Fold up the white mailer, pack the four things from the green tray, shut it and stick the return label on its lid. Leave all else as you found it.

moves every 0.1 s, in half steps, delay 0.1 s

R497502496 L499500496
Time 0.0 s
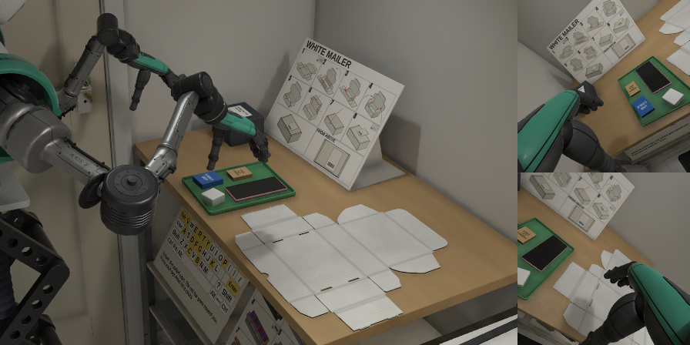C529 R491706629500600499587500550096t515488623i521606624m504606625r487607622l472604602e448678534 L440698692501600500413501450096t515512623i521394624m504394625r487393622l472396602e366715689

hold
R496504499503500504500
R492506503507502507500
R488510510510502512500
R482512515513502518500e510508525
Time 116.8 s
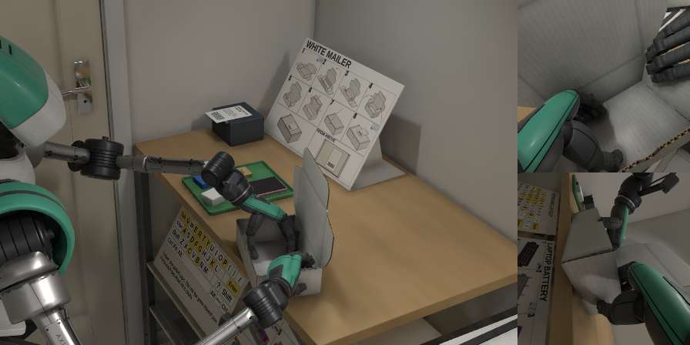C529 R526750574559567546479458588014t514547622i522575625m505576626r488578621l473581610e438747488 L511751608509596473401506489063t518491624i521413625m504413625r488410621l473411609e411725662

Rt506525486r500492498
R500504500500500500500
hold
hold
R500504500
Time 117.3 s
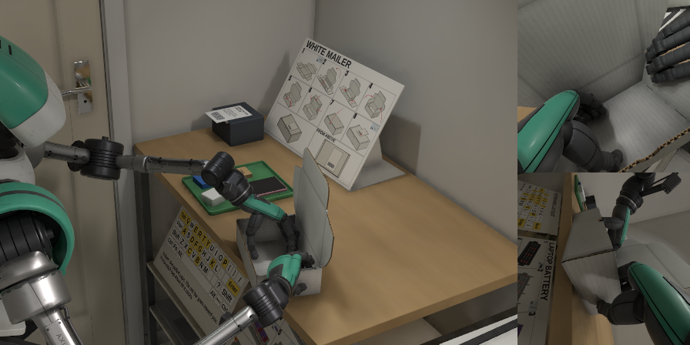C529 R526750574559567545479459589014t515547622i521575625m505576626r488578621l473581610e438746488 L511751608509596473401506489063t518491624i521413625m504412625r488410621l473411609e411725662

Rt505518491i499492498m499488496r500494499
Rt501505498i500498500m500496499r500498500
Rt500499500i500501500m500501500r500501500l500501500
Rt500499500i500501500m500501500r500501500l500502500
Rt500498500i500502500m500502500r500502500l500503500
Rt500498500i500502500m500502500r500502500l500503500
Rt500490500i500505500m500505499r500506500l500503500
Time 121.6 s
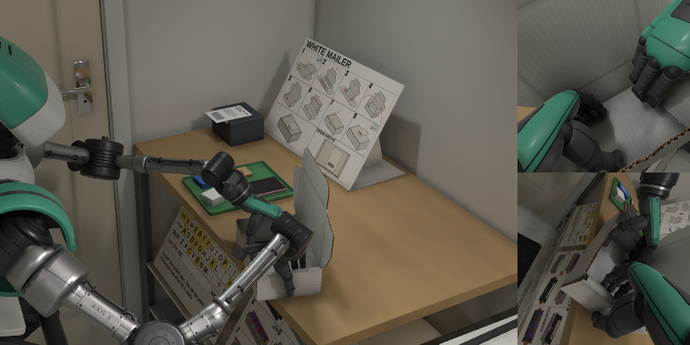C529 R519752576519598500479505598038t515529623i521583625m504583625r487580622l472577610e462729500 L511751608509596473401506489063t518491624i521413625m504412625r488410621l473411609e411725662

R502502500511500502500t503528489i500485498m500492499r500495499l500500499
R500500500517500503500t503527489i500488498m500492499l500499500
R502500498521500505500t503526488i499486497m500493499r500496500l500499500
R502498498523498504500t503527488i499485497m500493499r500496500l500498500
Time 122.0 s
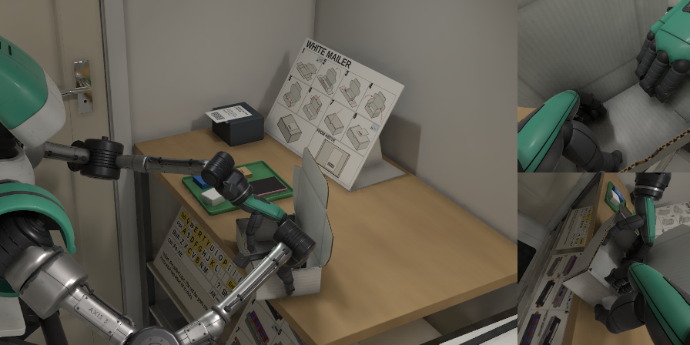C529 R520752574517598509479494598019t516540622i521574625m504573624r487575621l472580609e459731497 L511751609509596473401506489063t517491624i521413625m504413625r488410621l473411609e410725662

R502498498523500504500t503527487i499483496m500492498
R502498498523500506500t503527487i500483496m500492498r501496500
R502498498523500506500t503528485i500483495m500491497r501496500l500498500
R502496498523500504500t504527485i499484495m500491497r500496500l500497500
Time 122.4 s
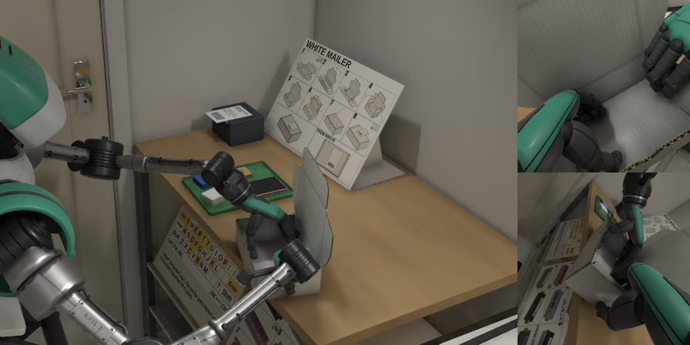C529 R520752573513596525480478595007t516545621i521566624m504568623r488570621l473578609e456734495 L511751609509596473401506489063t517491624i521413625m504413625r488411621l473411609e410725662

R502494498525500504500t504527485i499486495m500493498r500496499
R501496496523500504500r500496499l500497500
Ri500487496m500493499
Rt504527485m500493498
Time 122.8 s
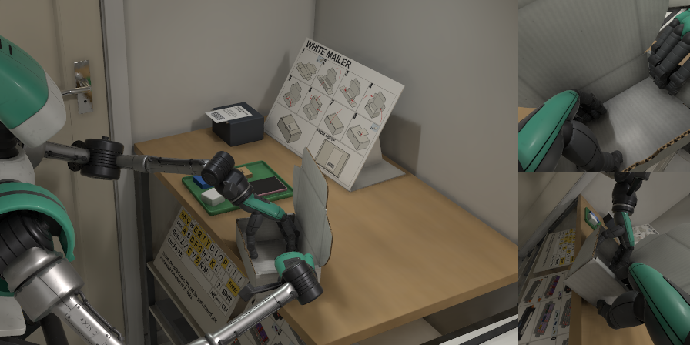C529 R520753573510592537480465592004t515546621i521565624m504566624r488569621l473576609e453737495 L511751609509596473401506489064t518492624i521413625m504413625r488411621l473411609e410725662

hold
hold
hold
R502496502493502497500
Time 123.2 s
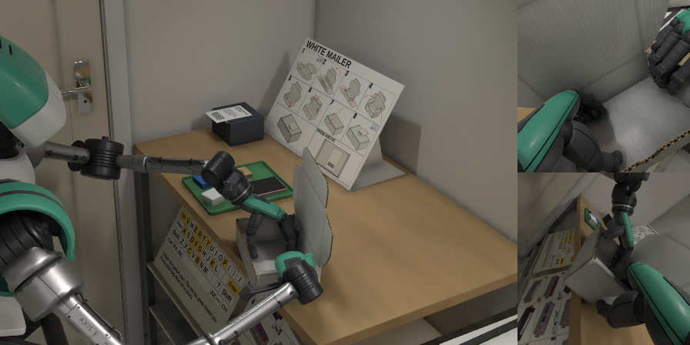C529 R520752573510593537480466592004t516546621i521565624m504566624r488569621l473576609e454737495 L511751609509596473401506489064t518492624i521413625m504413625r488411621l473411609e410725662

R501496504483500495500
R499496504479500495500i499485495m501491496r500496499l500497500
R499498506477500496500
R499498506475500494500t503526485r500496499l500498500
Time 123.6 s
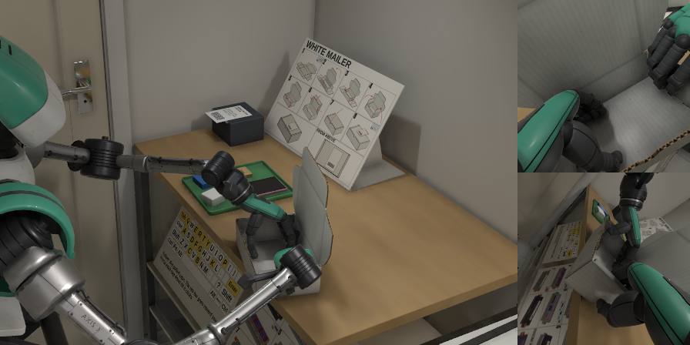C529 R520752573514597521479482596004t516547621i521565624m505566624r488568621l473573609e457733495 L511751609509596473401506489064t518492624i521413625m504412625r488411621l473411609e410725662

R499500506475500494500
R499500508475500494500
R499500508475500494500t503528484i499485495r500497500l500498500
R499502504483500497500
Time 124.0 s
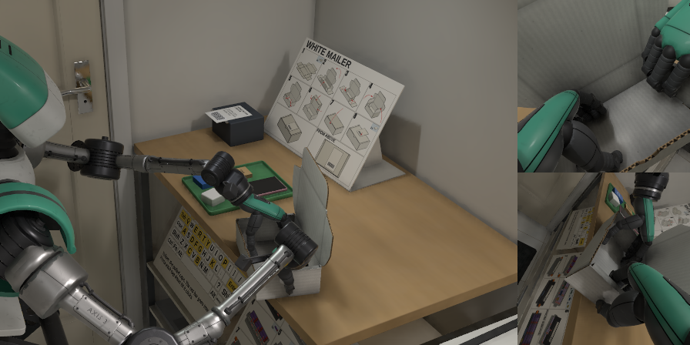C529 R520752573519598502478502598004t516546622i521564624m505565623r488566620l473572609e461729498 L511751609509596473401506489064t518491624i521413625m504412625r488411621l473411609e410725662

R498502502
Rt502529483r500497499l500498500
R500502502
R500502502502500498500t501526486i500486496m500493498l500498500
R498502502510502484500t500519490i500490497m500495498r501499500
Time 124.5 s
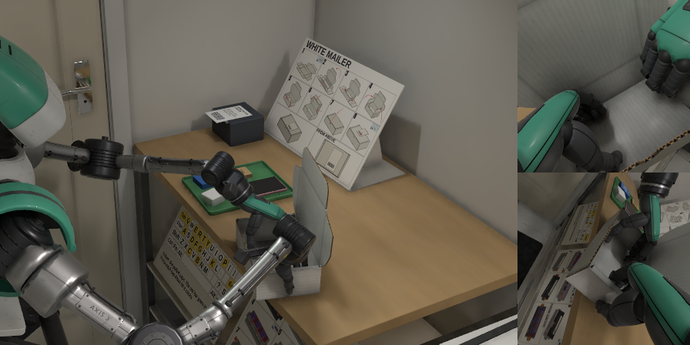C529 R520751573519598500478505597004t516546622i521564624m505565623r487565621l473569609e461729498 L511751609509596473401506489064t518491624i521413625m504412625r488411621l473411609e410725662

R496502501517502471500t499515493i500493498m500496499
R496500499522502464500t499513495i499495499m500497499
R496500499522502462500t499511495i499497499m500498499r500499500
R496498499522502462500t499510496i500498500r499500500
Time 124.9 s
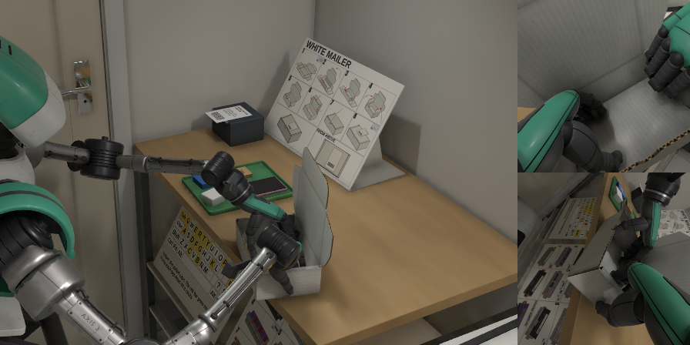C529 R520751573540591512479496598005t516544623i521564624m504565624r488566621l473568609e452733488 L511751609509596473401506489063t518491624i521413625m504412625r488410621l473411609e410725662

R498498498522502462500t499511496
R498500498522502462500t499511496
R498502498522502464500t499510496
R500508500514502475500m500497499r501498499
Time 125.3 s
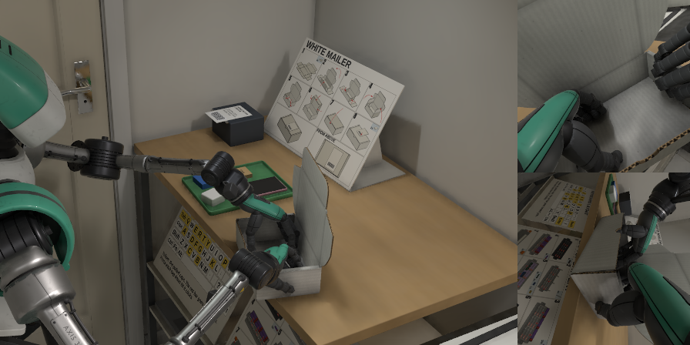C529 R520751574563573525478487597006t516544623i521564624m504566624r487568622l473569609e441737479 L511751609509596473401506489063t518491624i521413625m504412625r488410621l473411609e410725662

R502516500506502489500i500499499r501498499
R504522501501502496500i500499500
R504526501500502498500t499509497r500498499
R504526501500500500500t500508497
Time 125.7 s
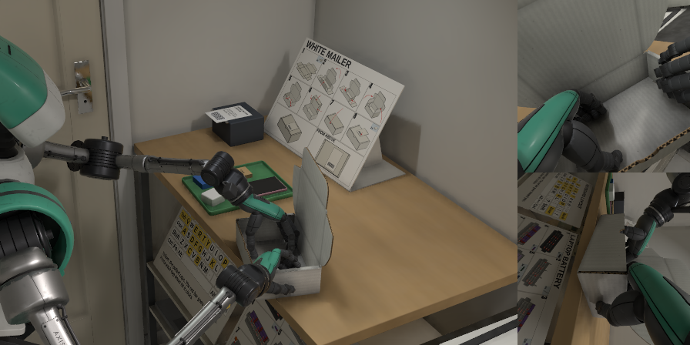C529 R520751574571565528477484596006t515545623i521565624m504566624r488569621l472569609e438739478 L511751609509596473401506489063t518490624i521413625m504412625r488410621l473411609e410725662

hold
R506524501498500500500
Rl502499500
Rt501508497r501498499
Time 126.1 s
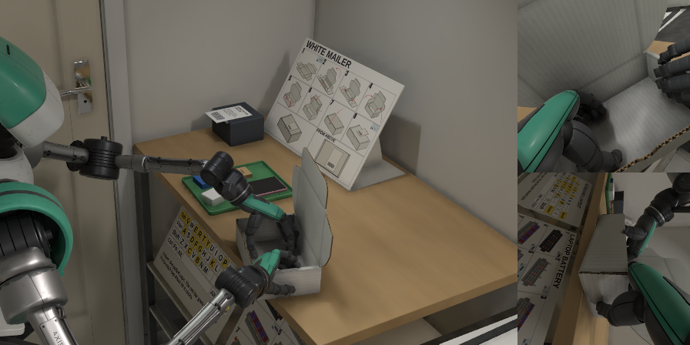C529 R520751574571565528477483596006t514544623i521565625m504566624r488569621l472569609e438739478 L511751609509596473401506489062t518490624i521413625m504412625r488409621l473411609e410725662

Rt502511496i499497499m500495499 L500526498
R504516501t502515494i499495499m500494499 L499520496
R504510501t503516493m500494498 L501512494500502502500
R502502500 L501504494500504502500
R500496500500498500500i500495498m500493497 L499498492498506502500
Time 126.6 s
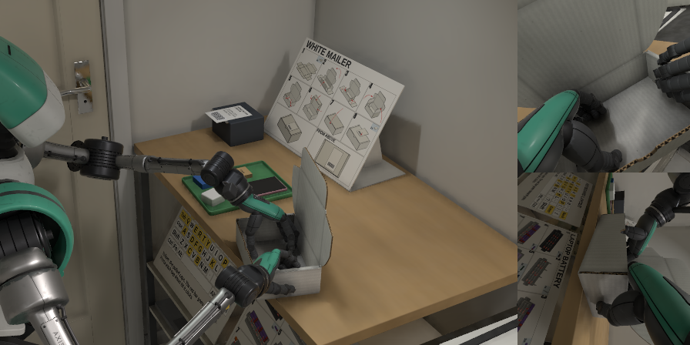C529 R520751574570565528477484596005t515545623i521564625m504566624r489569621l473570609e438738478 L511751608508596474401506490063t516491624i521413625m504412625r487410621l473411609e411725662

Rl500499500 L499498494498504500500
Lt499502500l500499500
hold
hold
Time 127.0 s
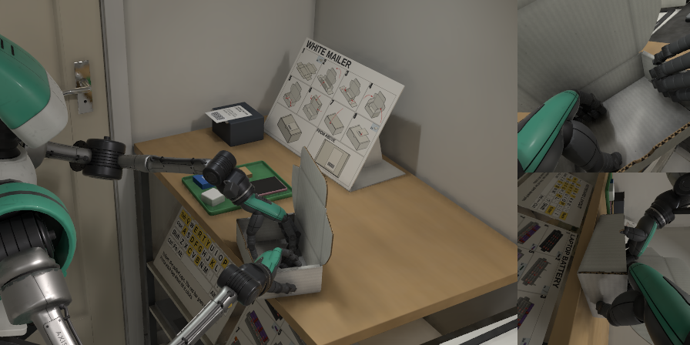C529 R521750574570566528477484596005t515545623i521564624m504566624r489569621l473570609e439738478 L512751607507596473400505492065t515493624i521413625m504412625r487411622l473411609e411724662

hold
hold
L496502501
R496500499 L494500499
hold
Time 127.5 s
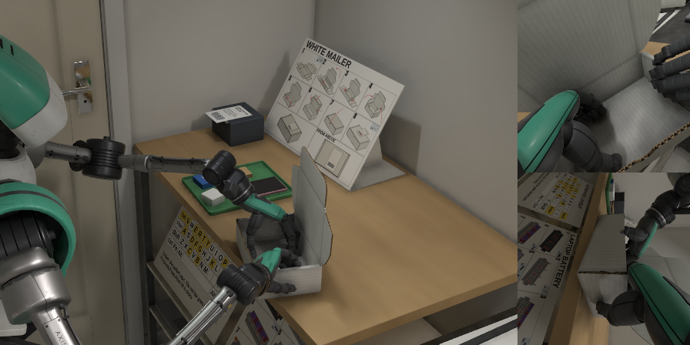C529 R521751574570566528477484596005t515545623i521564624m504566624r489569621l473570609e439738478 L511751607507596473400505492066t515494624i521413625m504412625r487412622l473410609e411724662

L496502501
hold
hold
Rt503515494i500495499l501498499 B502498500
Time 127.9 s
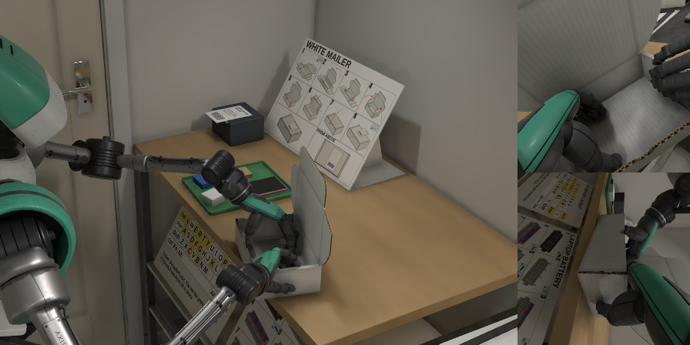C529 R520750573570566528476484596005t515545623i521564624m504566624r489569621l473570609e438738478 L511750607507596473400505492066t515494624i521413625m504412625r488412622l473410609e411724662

B509492501
B517484501
B524477502
B528474502
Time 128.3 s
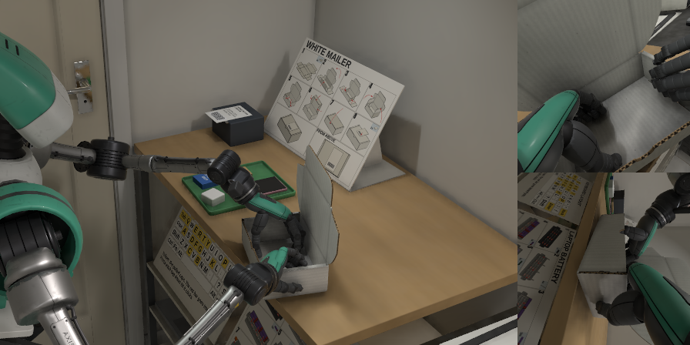C529 R528750571570565528476484596005t515545623i521564625m504566624r489569621l473569609e447738475 L519750605508596473401506492066t515494624i521413625m504412625r488412622l473410609e419724659

B529474502
B525477502
B518483502
B509493501
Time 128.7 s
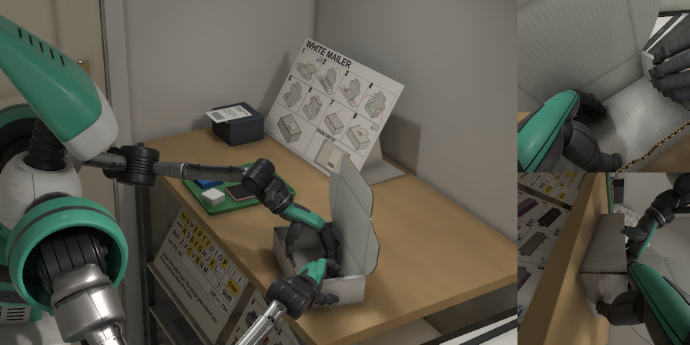C529 R544751566569566529476483596005t515545623i521564625m504566624r489569621l473569609e462738470 L534751600507596474401505491066t515494624i521413625m504412625r488412622l473410609e431725656

hold
hold
hold
Rm500492497r499498499l501499500
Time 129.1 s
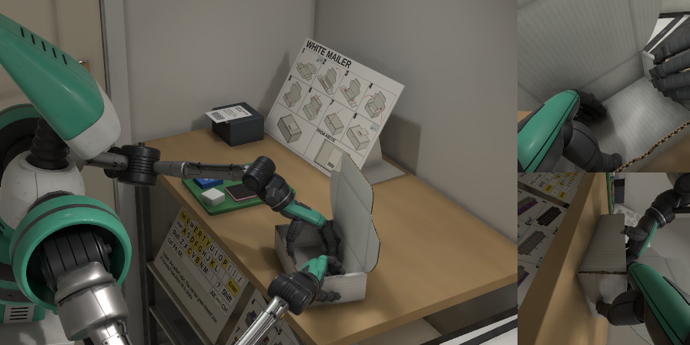C529 R543750567570565529476484596005t515545623i521564625m504566624r489569621l473569609e462738470 L533750601508596473401505491066t515494624i521413625m504412625r488412622l473410609e431725657

hold
hold
hold
hold
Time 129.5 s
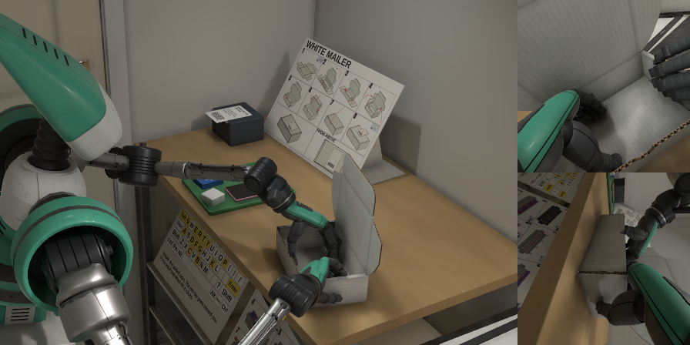C529 R544751567570565529476484596005t515545623i521564625m504566624r488569620l473569609e462738470 L534751601507596473401505491066t515494624i521413625m504412625r488412622l473410609e431725656

hold
R500500512502498500500 L498500511500498500500
R502500524502494500500t503514495i499496499r500499500 L496500523500494500500
R507498539500492500500t503513495l500500501 L496502537500490500500
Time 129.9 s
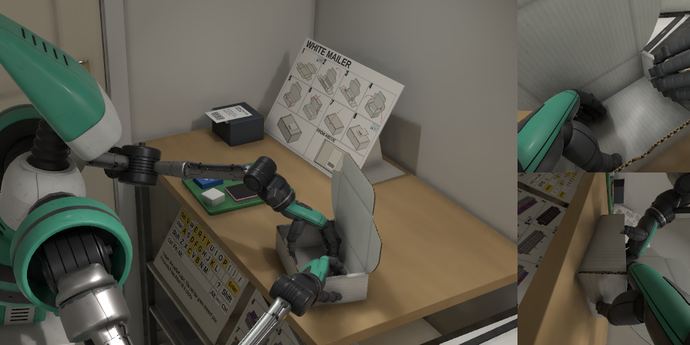C529 R544751569569565531474483595005t515545623i521564625m504566624r488569621l473569609e464738472 L534750603508596473401505489066t515494624i521413625m504412625r488412622l473410609e431725657

R510498549500490500500i500497499m500493497 L495502545500488500500r499501499
R511500553502488500500t503512495i500497499 L496502549500488500500
R509500551502488500500l500499499 L496502549500488500500
R509500551502488500500 L496502549500488500500
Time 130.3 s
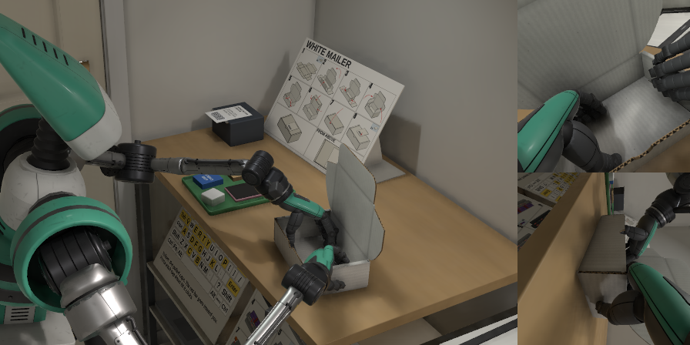C529 R547751578567566535467484593005t515545623i521565625m504566624r488569621l473570610e469740479 L534750612510596474402505481066t515494624i521413625m504412625r487412621l473410609e428725660

R511498551502488500500 L496502547500488500500r500500501
R511498551500488500500t503511496m500494498 L496502549500488500500r501500501
R511498553500488500500 L498502549500488500500
R509500553502488500500 L498502549500486500500
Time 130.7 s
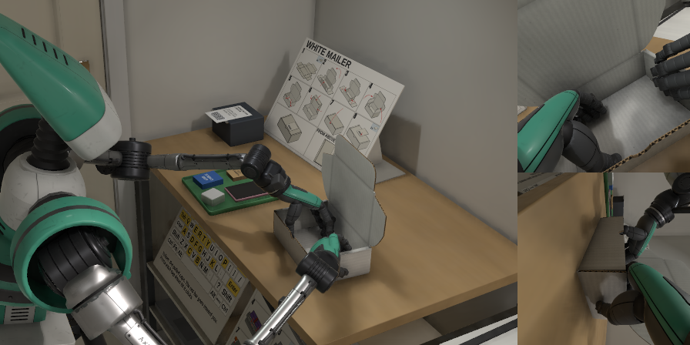C529 R549750590563566541458484589005t515545623i521565625m504566624r488569621l473570609e475741489 L534751622512596475404505473066t515494624i521413625m504412625r487412622l473410609e425725663

R508500549502488500500 L498502547500488500500
R507500539502490500500 L496502537500490500500
R503500530500494500500t502508497i500498499m500495498 L496502527500492500500r500499500e508490499
R501500516t501503499i500499500m500498499r500499500 L496502515
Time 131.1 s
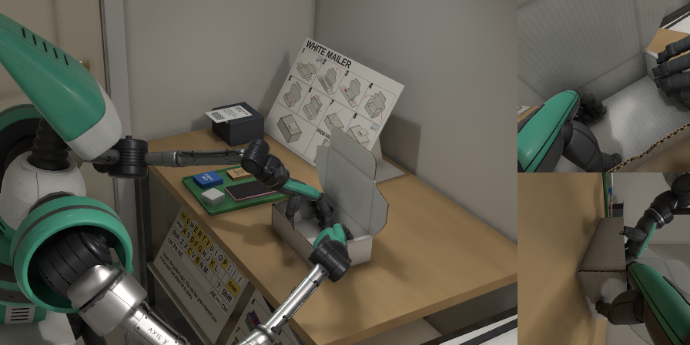C529 R552751600559566547451483586006t515545624i521565625m504566624r488569621l473570609e480740501 L534751632514596476407505464066t515494624i521413625m504412625r488412622l473410609e423724666

R499498504t500499500i500501500m500501500r500501500l500501500
Rt500499500i500501500m500501500r500502500l500502500
Rt500498500i500502500m500502500r500503500l500503500 L496500501
Rt500498500i500503500m500502500r500503500l500503500
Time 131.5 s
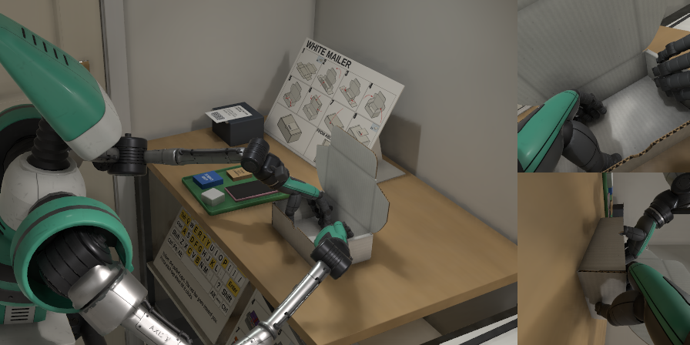C529 R552751601559566547451483586010t515543624i521567625m504568624r488571621l473571609e480739502 L534751632514596477407505464066t515494624i521413625m504412625r488412622l473410609e423724666

Rt500492500i500506500m500506500r500506500l500506500
Rt500481500i500511500m500511500r500511500l500508500
Rt500477501i500514501m500514501r500513501l500513501
Ri500509500m500509500r500509501l500508500
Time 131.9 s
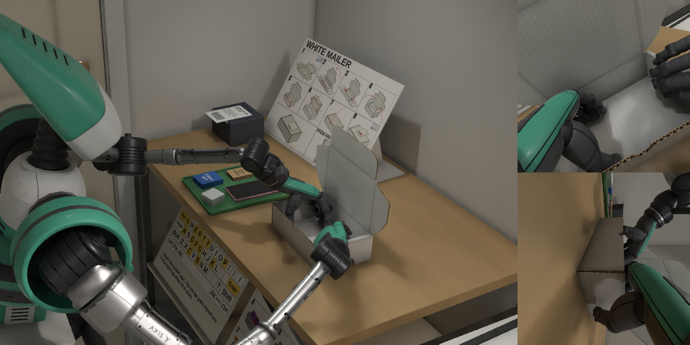C529 R552750601559566547451483586031t515530624i521575625m504577625r487580621l473579609e480740501 L534751632514596477407505464066t515494624i521413625m504412625r488412622l473410609e423724666

Rt500491500i500503500m500503500r500502500l500502500
Ri500498500m500498500r500498500
R496498503i500496500m500497500r500496500l500497500 L496498501
R493482507t500499500i500496500m500496500r500496500l500496500 L496480501
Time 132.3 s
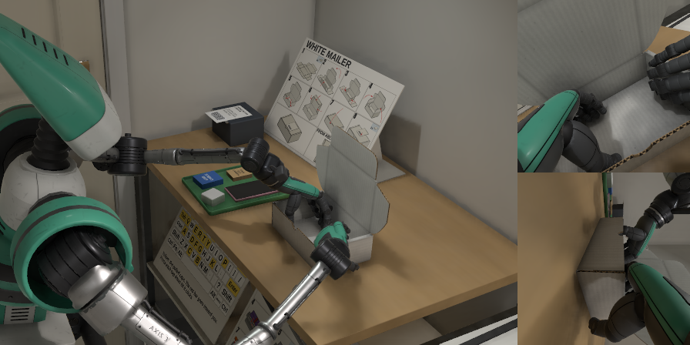C529 R552750601559566547451483586048t515517624i521580625m504581625r487584622l473583609e480740502 L534751632514596477407505464066t515494624i521413625m504412625r488412622l473410609e423724666

R490462512497500505500t500495500i500502500m500501500r500501500l500501500 L496458503t500497500i500502500m500503500r500503500l500503500
R491436510490506516500t500492500i500507500m500505500r500505500l500504500 L495432505498500498500t500494500m500501500
R494420503484514527500r500503500 L488416512496500501500t500497500m500502500r500502500
R493428497477526534500r500501500l500503500 L471420531492498503500i500501500r500501500
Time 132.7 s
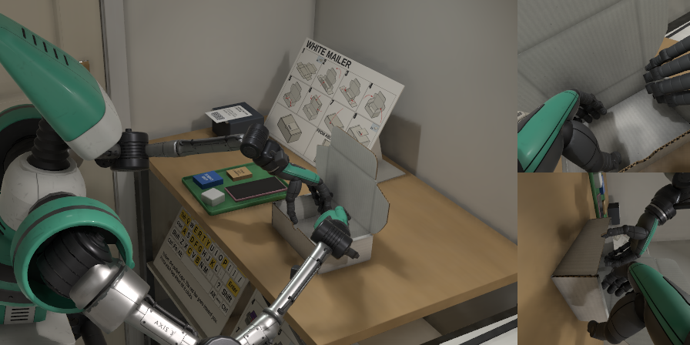C529 R551738602554575539457484589058t515511624i521584625m504584625r487586622l472585609e486733505 L533737633514596475407505463060t515490624i521415625m504414625r488414622l473413609e424719667

R494448491474536539500i500501500 L454438552489498506500t500504500i500498500m500498500r500497500l500497500
R498464486477542542500 L445462568489508506500t500509500i500492500m500492500r500492500l500495499
R499472484481544544500 L442480577491522506500t500510500i500491500m500491500r500491500l500494498
R505478481487544545500 L446500578500542502500l500495498
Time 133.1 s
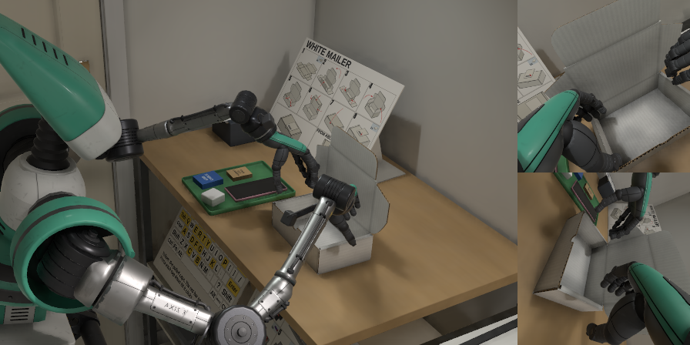C529 R551730598535593511490492599060t515509624i521585625m504585625r487585622l472587609e492722511 L522727646509594468405498469075t515498624i521408626m504408625r488407622l473410609e416716675

R509482478495546543500 L452512575508560497500l499494498e473490519
R514486475503548542500 L459518570513566492500
R516490473509548541500 L464518563515568491500
R516492473513548540500 L467522556515568491500
